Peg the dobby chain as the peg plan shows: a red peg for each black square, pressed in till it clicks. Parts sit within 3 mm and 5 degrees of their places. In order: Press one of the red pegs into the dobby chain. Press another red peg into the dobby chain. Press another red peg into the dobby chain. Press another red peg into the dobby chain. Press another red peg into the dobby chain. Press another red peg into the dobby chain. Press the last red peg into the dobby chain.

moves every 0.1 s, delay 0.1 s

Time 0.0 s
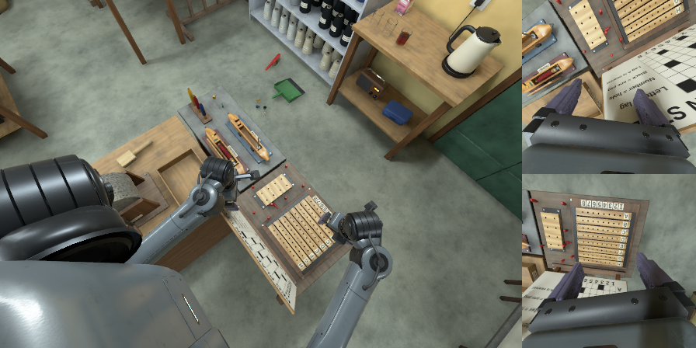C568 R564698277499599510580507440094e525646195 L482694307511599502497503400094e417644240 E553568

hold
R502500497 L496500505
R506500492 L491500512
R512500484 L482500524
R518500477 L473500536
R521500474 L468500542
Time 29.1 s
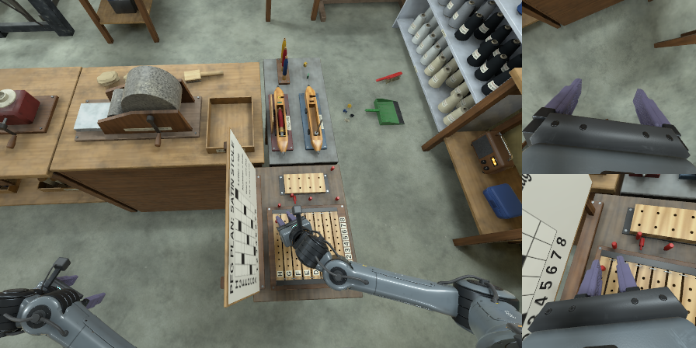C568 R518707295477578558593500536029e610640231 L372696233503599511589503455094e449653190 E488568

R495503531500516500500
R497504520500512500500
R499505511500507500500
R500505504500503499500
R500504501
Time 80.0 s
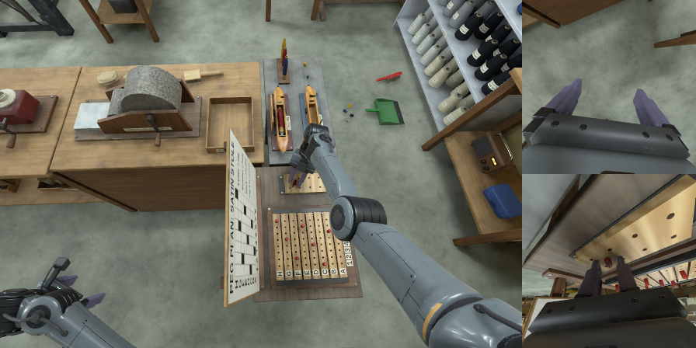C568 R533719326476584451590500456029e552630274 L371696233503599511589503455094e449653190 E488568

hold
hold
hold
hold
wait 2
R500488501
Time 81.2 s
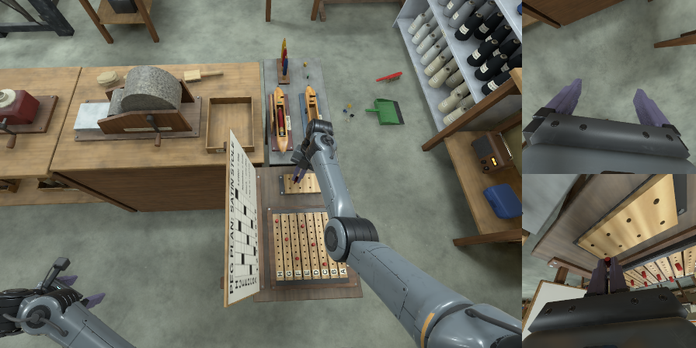C568 R533709326478589461590502456010e550642257 L371696233503599511589503455094e449653190 E488568

R511497480518498496500e502524444
R514499474518499495500
R518501467518499495500
R521501463518498495500
R523501461518498494500
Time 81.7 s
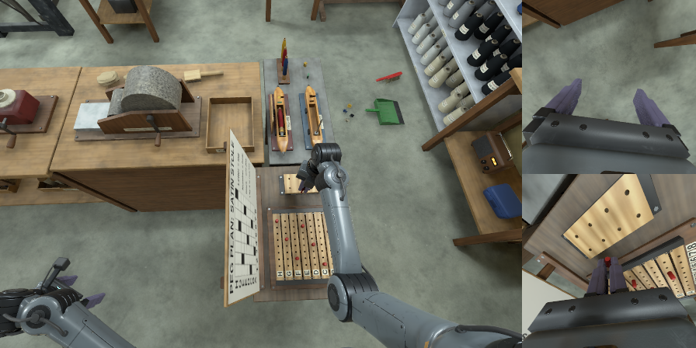C568 R541708313487599492592509461010e555652223 L371696233503599511589503455094e449653190 E488568

R524501460518498494500
R524501460518498494500
R523500460518498494500
R522500462518498494500e581473451
R521500463517498494500e588464468
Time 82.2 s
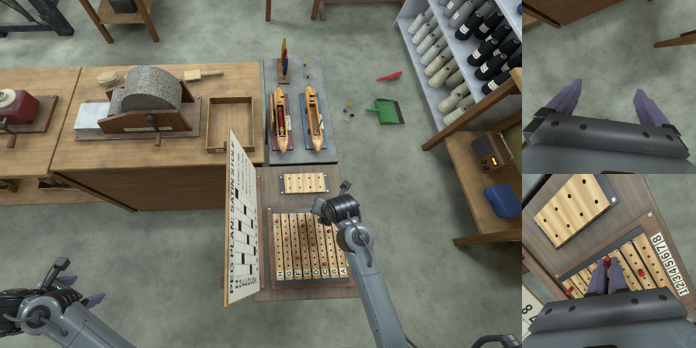C568 R553708291499597526594510467010e587645189 L371696233503599511589502455094e449653190 E488568

R520500463517498494500e582460487
R520501463517499493500e565463497
R520501466517499492500e535473493
R518501470518499492500e511482482
R515501476518500491500
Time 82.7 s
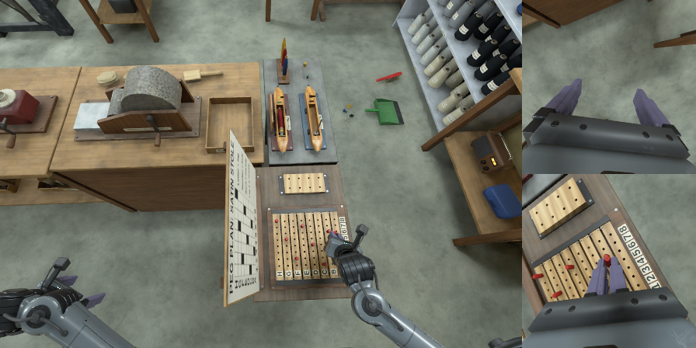C568 R564708272508583556596508474010e615628182 L372696233503599511589502455094e449653190 E488568

R512501481518500491500
R508501487517500491500
R506502492516500492500
R503504495513500494500
R501506498508500496500
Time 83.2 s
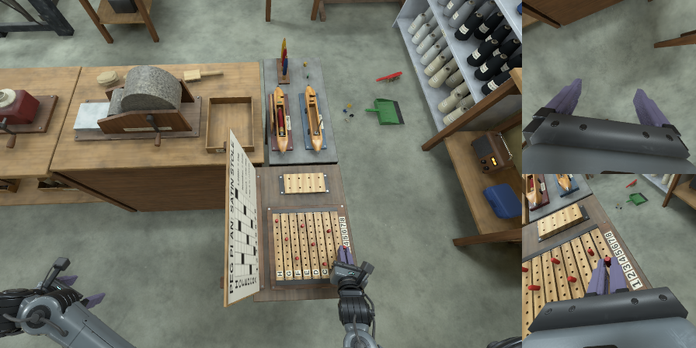C568 R570708263519559578597501476010e608628175 L371696233503599511589503455094e449653190 E488568

R500505500504500498500
R500504501
hold
R500501500
hold
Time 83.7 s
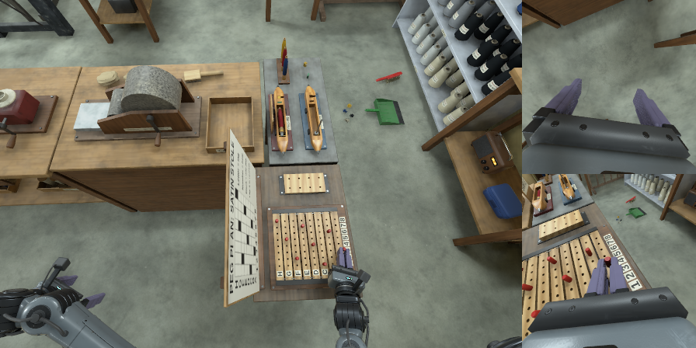C568 R570711263520554582597500476010e606630174 L371696233503599511589503455094e449653190 E488568

hold
R500505501
R500510501499500500500
R500511500
R500509500
R500507500
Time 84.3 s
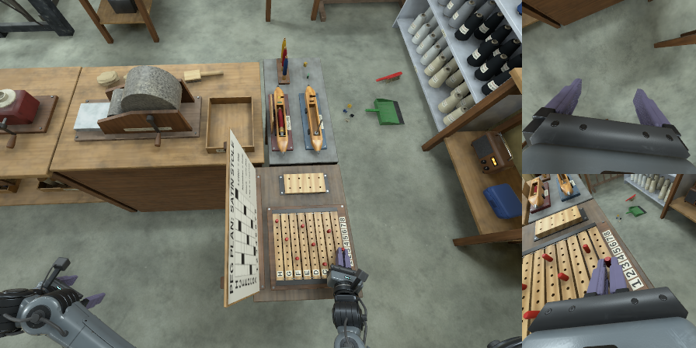C568 R570715263520555581597500476010e605631175 L371696233503599511589503455094e449653190 E488568

R500506500
R500505500
R500504500
hold
hold
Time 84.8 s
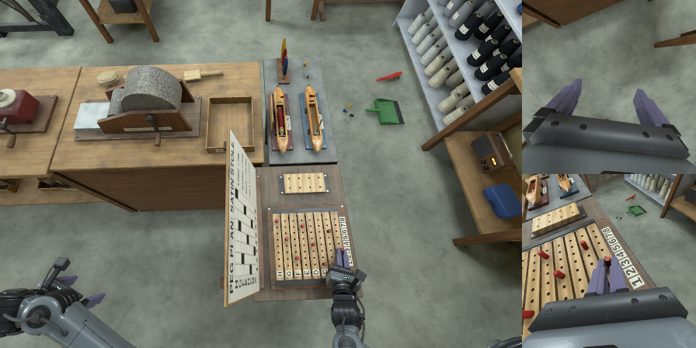C568 R570717263520555581597500476010e604632176 L371696233503599511589503455094e449653190 E488568

hold
R500501500500500500510
R500501500500500500509
hold
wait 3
R500498501
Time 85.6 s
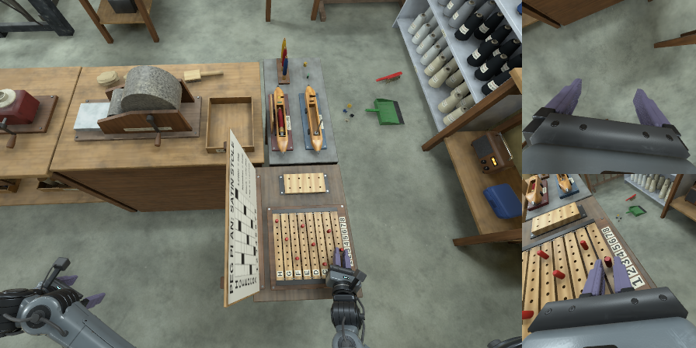C568 R570717263520554581597500476019e604632176 L372696233503599511589503455094e449653190 E488568

R501493504
R502492505
hold
R500499501
R499500500500500500481
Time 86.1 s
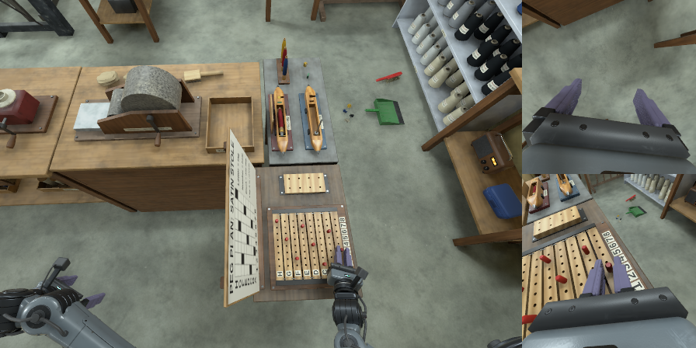C568 R570715265520555581597500476019e605632176 L372696233503599511589503455094e449653190 E488568

hold
hold
hold
hold
hold
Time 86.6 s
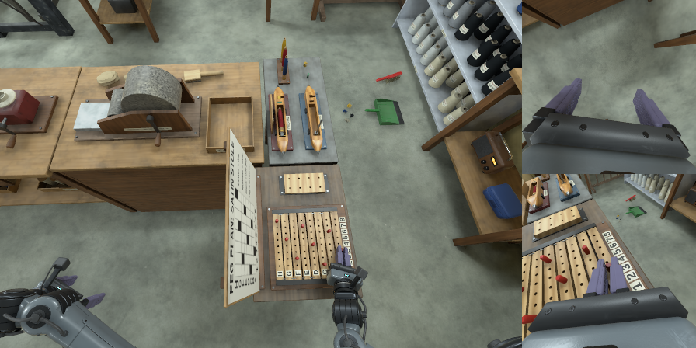C568 R570715265520555581597500476010e605632176 L371696233503599511589503455094e449653190 E488568

hold
R500504500
R500508500
R500509500
R500509500
R500507500
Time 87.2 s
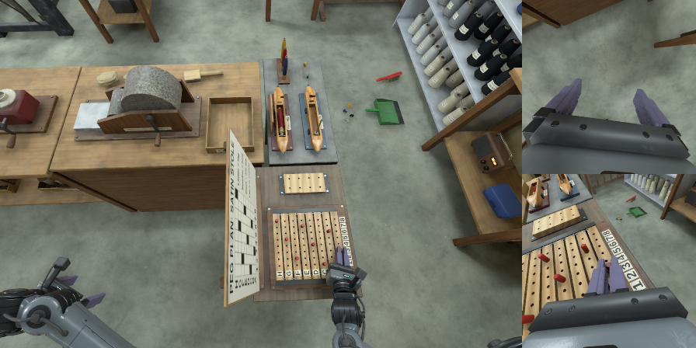C568 R570717265520554582597500476010e604633177 L372696233503599511589503455094e449653190 E488568

hold
hold
R500502500
R500499500
hold
hold
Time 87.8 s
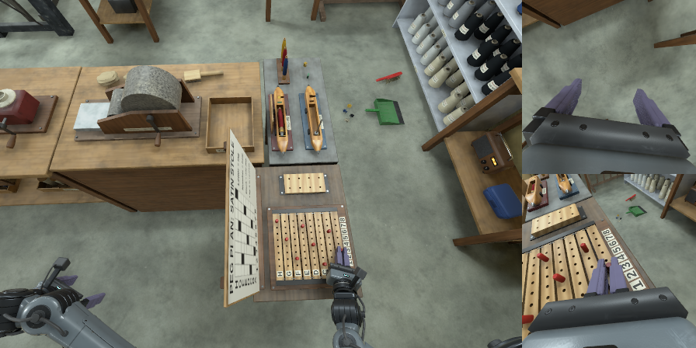C568 R570716265520555581597500476010e604632177 L371695233503599511589503455094e449653190 E488568

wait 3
R500498500
hold
hold
R500498500500500500511
hold
hold
R500498500501500500500
hold
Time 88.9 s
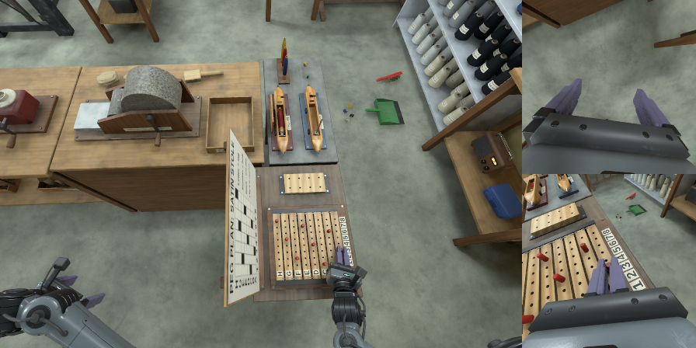C568 R570716265520555581597500476019e605632177 L371695233503599511589503455094e449653190 E488568

hold
R500497499
R500491499
R500484498
R499478496
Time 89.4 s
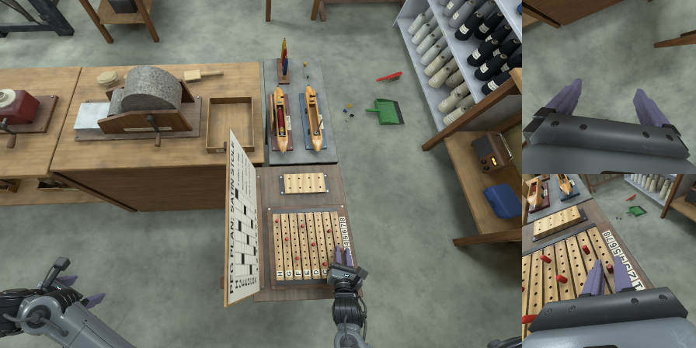C568 R570713264520555581597500476021e606631175 L371696233503599511589503455094e449653190 E488568

R496475486500500500539
R493475471
R490478459
R488481453
R489485458
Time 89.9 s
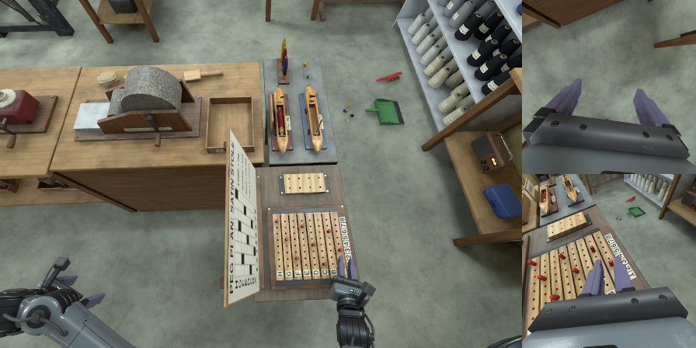C568 R567700250520555581597500476022e608621165 L372696233503599511589502455094e449653190 E488568

R491491467
R494495480
R498498491
R500500498
hold
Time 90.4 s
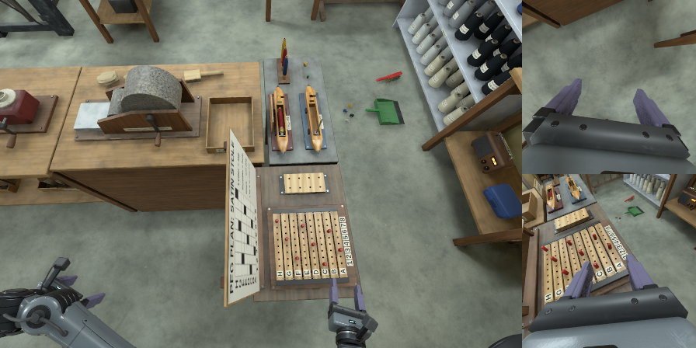C568 R564697238520555581597500476060e606617161 L371696233503599511589503455094e449653190 E488568

hold
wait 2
R500501501
hold
R500501500
hold
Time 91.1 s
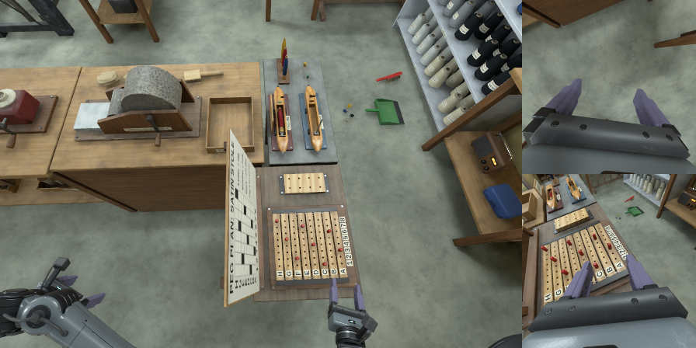C568 R563697238520555581597500476060e606617161 L371696233503599511589503455094e449653190 E488568

hold
hold
hold
hold
hold
